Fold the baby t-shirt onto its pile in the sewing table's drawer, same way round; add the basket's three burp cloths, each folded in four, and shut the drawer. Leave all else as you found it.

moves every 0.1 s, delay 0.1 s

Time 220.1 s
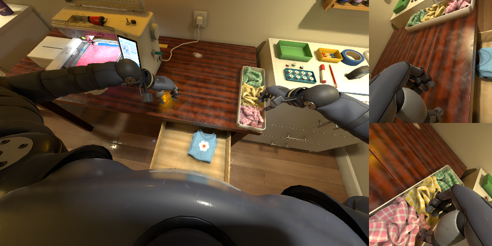C565 R595623333500600500488500599030t515524625i521569625m504569625r487570622l473571609e641562241 L485620337500600500412500453040t515480624i521426625m504425625r488425622l473423609e387566301

R499500497500495500500
R499500495500493500500
R499500494500491500500
R499501493500488500500
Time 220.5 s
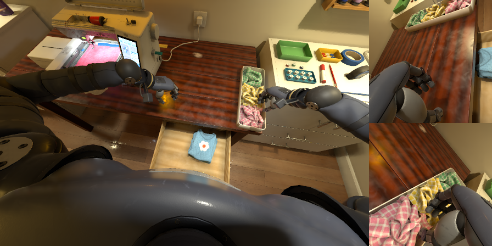C565 R594623331500600500479500598028t515525625i521569625m504568625r487569622l473571609e641562240 L485620337500600500412500453040t515480624i521426625m504425625r488425622l473423609e387566301

R499501493500486500500
R498502492500486500500
R498502491500485500500
R498503492499485500500
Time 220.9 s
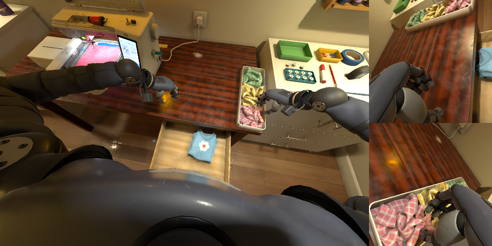C565 R593624328500600501459500591028t515525625i521569625m504568625r487569622l473571609e642560238 L485620337500600500412500453040t515480624i521426625m504425625r488425622l473423609e387566301

R499503492499485500500
R498504492500485501500
R498504492500485501500
R499504493500485500500
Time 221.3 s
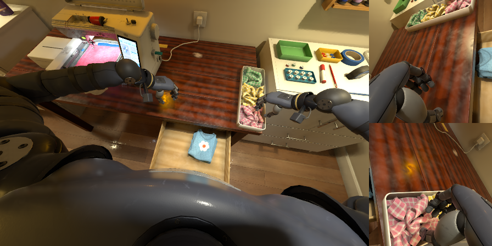C565 R593625324500600500439500579028t515525625i521568625m504568625r487569622l473571609e642559237 L485620337500600500412500453040t515480624i521426625m504425625r488425622l473423609e387566301

R499505493500485500500
R499506493500486500500
R499505493500486500500
R498506493500485500500
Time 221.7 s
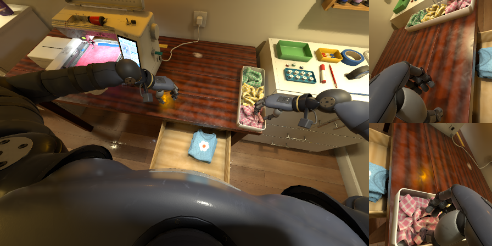C565 R592627321500600500423500564028t515525625i521568625m504568625r487569622l473571609e642560237 L485620337500600500412500453040t515480624i521426625m504425625r488425622l473423609e387566301

R498508493500485500500
R499510493500485500500
R499511494500485500500
R499510495499487500500
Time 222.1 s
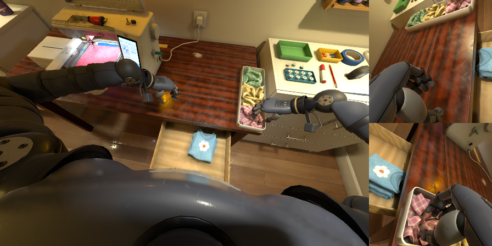C565 R592631318500600501410500544028t515525625i521568625m504568625r487569622l473571609e641562239 L485620337500600500412500453040t515480624i521426625m504425625r488425622l473423609e387566301

R499509496500490500500
R500507497500493500500
R499505497500495500500
R499502499500497500500
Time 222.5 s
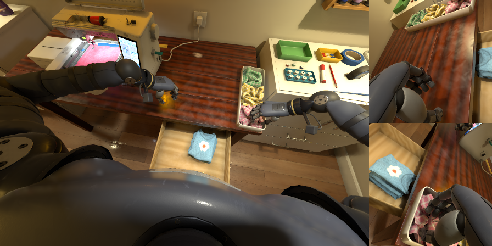C565 R591635316500600500405500531028t515525625i521568625m504568625r487569622l473571609e641564241 L485620337500600500412500453040t515480624i521426625m504425625r488425622l473423609e387566301

hold
hold
hold
R501502500
R501505500
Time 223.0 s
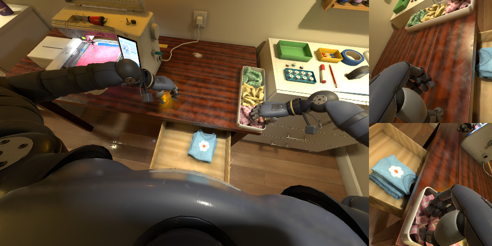C565 R591635316500600500404500529028t515525625i521568625m504568625r487569622l473571609e640565241 L485620337500600500412500453040t515480624i521426625m504425625r488425622l473423609e387566301

R500507499
R499508499
R500509500
R500509500
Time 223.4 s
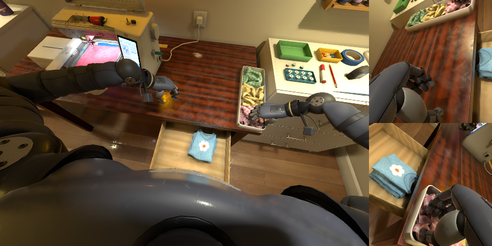C565 R591638316500600500404500529028t515525625i521568625m504568625r487569622l473571609e640566242 L485620337500600500412500453040t515480624i521426625m504425625r488425622l473423609e387566301

R500508500
R500506500
hold
hold
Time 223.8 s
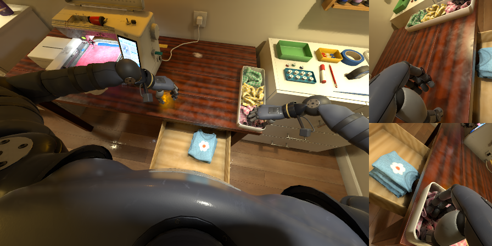C565 R591641316500600500404500529028t515525625i521568625m504568625r487569622l473571609e640567242 L485620337500600500412500453040t515480624i521426625m504425625r488425622l473423609e387566301

hold
Rt500505500i500496500m500495500r500494500l500495500
hold
Rt500505500i500496500m500495500r500494500
Rt500505500i500496500m500495500r500494500l500496500
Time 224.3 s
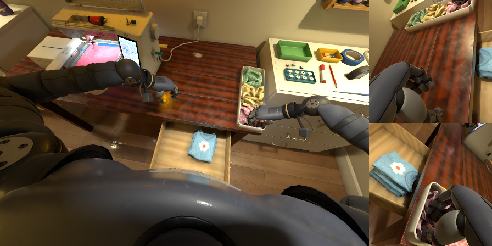C565 R591641316500600500404500529020t515530625i521565625m504564625r487564622l473567609e640567242 L485620337500600500412500453040t515480624i521426625m504425625r488425622l473423609e387566301

Rt500505500i500496500m500495500r500494500l500496500
Rt500505500i500496500m500495500r500494500l500496500
Rt500505500i500495500m500495500r500494500l500496500
Rt500505500i500495500m500495500r500494500l500496500
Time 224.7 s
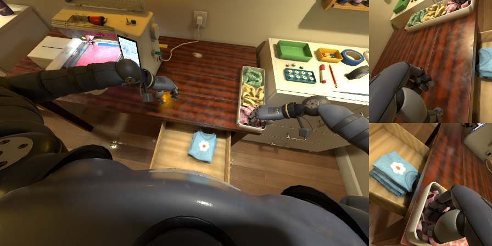C565 R591641316500600500404500529009t515535625i521560625m504558625r487557622l473562609e640567242 L485620337500600500412500453040t515480624i521426625m504425625r488425622l473423609e387566301

Rt500505500i500495500m500495500r500494499l500496500
Rt500506500i500495500m500495500r501493499l500496500
Rt500507500i500495500m500495500l500496500
Rt500507499i500494499m500494499l500496500
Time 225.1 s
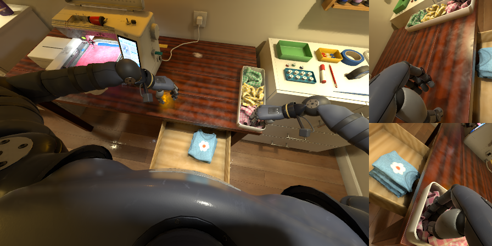C565 R591641316500600500404500529000t515539625i521556626m504553626r487549622l473557609e640567242 L485620337500600500412500453040t515480624i521426625m504425625r488425622l473423609e387566301

Rt500503499i500492499m500493499r500499500l500496500
Ri500492498l500496500
Rt500506498i500495499m501496498l500495500
Rt502522493i499491496m501494496
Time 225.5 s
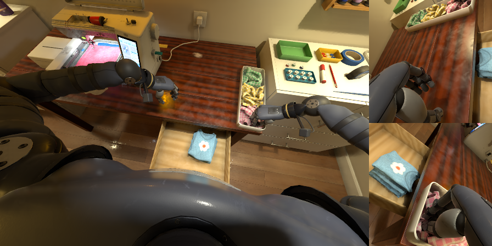C565 R591641316500600500404500529000t515536626i522552626m503550627r488547621l472552609e640567242 L485620337500600500412500453040t515480624i521426625m504425625r488425622l473423609e387566301

Rt503536485i498484493m501490494
Rt505545477i497479489m502487492
hold
Rt506535480m502492496
